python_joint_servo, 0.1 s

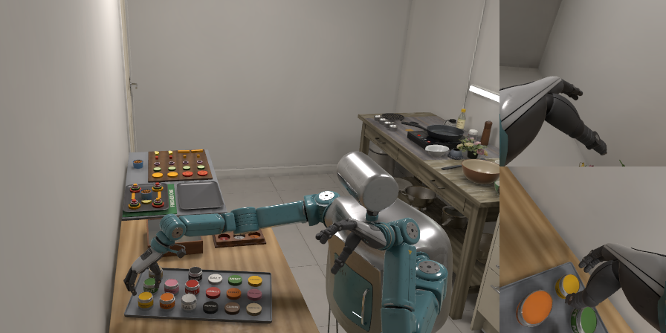R joints 87 26 -49 47 48 -68 12, 749 -305 80, 0 0 -100, 100 0 0, 60, tips 15 9 124, 24 84 125, 7 84 125. L joints 93 36 -15 144 23 -115 38, 455 260 468, 88 9 -46, -45 -8 -89, 96, tips 15 12 123, 21 -106 124, 4 -106 125. Torso joints 218. Base. Camera 1036 1012 1059, -41 -83 -38, -90 44 3
right.servo_j([1.524, 0.448, -0.854, 0.812, 0.841, -1.183, 0.211])
right.gripper.move(0.060)
right.move_thumb(0.015, 0.009, 0.124)
right.move_index(0.024, 0.084, 0.125)
right.move_middle(0.007, 0.084, 0.125)
left.servo_j([1.630, 0.628, -0.270, 2.511, 0.407, -2.007, 0.666])
left.gripper.move(0.096)
left.move_thumb(0.015, 0.012, 0.123)
left.move_index(0.021, -0.106, 0.124)
left.move_middle(0.004, -0.106, 0.125)
torso.move(0.218)
base.move(0.000, 0.000, 0.000)

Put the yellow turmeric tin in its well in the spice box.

right.servo_j([1.495, 0.446, -0.852, 0.800, 0.836, -1.150, 0.206])
right.gripper.move(0.054)
right.move_thumb(0.015, 0.013, 0.124)
right.move_index(0.024, 0.082, 0.125)
right.move_middle(0.007, 0.083, 0.125)
